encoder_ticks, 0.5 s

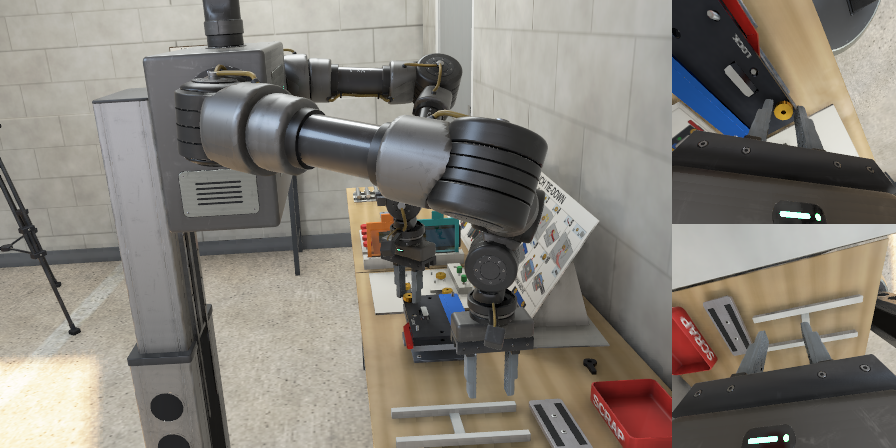R joints 86 40 -115 112 -65 -14 69, 440 -278 96, 0 0 -100, -100 -3 -1, 46. L joints 89 5 -126 118 -57 -17 -118, 360 91 82, 0 0 -100, -69 73 0, 31. Torso joints 859. Base. Camera 232 -1069 637, -1 95 -32, 100 -1 -6
3021,2500,741,3325,1308,1893,2829,46,3060,2103,611,3388,1395,1854,704,31,859,0,0,2048

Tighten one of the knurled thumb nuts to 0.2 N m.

3024,2500,742,3328,1306,1895,2832,46,3032,2126,661,3382,1342,1852,1398,31,857,0,0,2048
